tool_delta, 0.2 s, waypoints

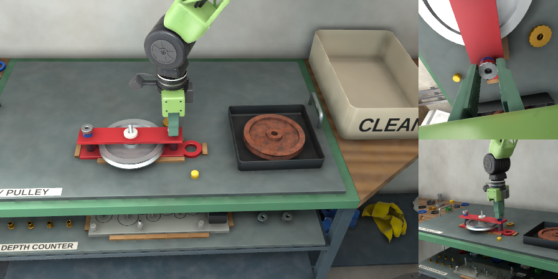R -56 694 766, 0 100 0, -11 0 99, 25. Camera 775, 3 68 73, 100 -4 0

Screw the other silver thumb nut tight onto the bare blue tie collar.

R500500500500500541475
